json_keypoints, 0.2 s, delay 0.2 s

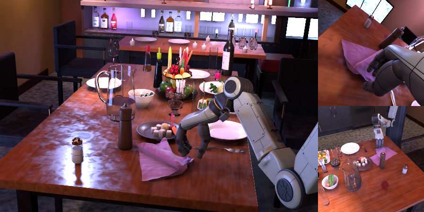R 611 -110 54, 1 -1 -100, 93 37 0, 29, tips 19 31 149, 28 80 151, 5 78 150, -16 77 145. Camera -129 836 639, 65 -68 -34, -72 -70 4
{"arm": {"points": [610.0, -108.6, 174.1, 588.6, -119.1, 54.0, 633.9, -101.2, 54.3], "thumb": [19.0, 31.4, 148.9], "index": [27.8, 80.4, 150.7], "middle": [4.9, 78.0, 149.7], "ring": [-16.2, 77.1, 145.4]}}

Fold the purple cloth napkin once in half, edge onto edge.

{"arm": {"points": [615.3, -117.8, 160.4, 594.2, -132.6, 40.3, 640.6, -109.2, 40.5], "thumb": [19.1, 30.0, 148.9], "index": [28.0, 81.7, 150.8], "middle": [4.9, 81.1, 149.9], "ring": [-16.0, 82.1, 145.2]}}
